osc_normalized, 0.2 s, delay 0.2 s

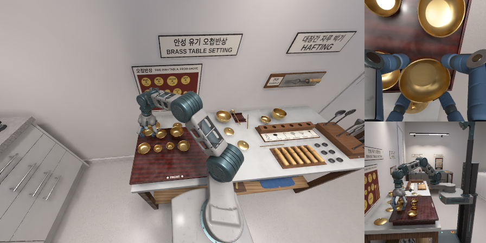R 564 338 136, -2 15 -99, 64 76 10, 73, tips 0 -46 157, 46 0 157, 0 46 157, -46 0 157. Base. Camera 20 156 782, 69 -7 -72, -9 -100 0

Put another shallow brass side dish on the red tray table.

[0.005, 0.015, -0.079, 0.000, 0.000, 0.000, 0.27, 0.000, -0.008, 0.000, 0.013, 0.000, 0.003, 0.000, 0.013, 0.003, -0.015, 0.000, 0.003, 0.000, 0.000, 0.000]
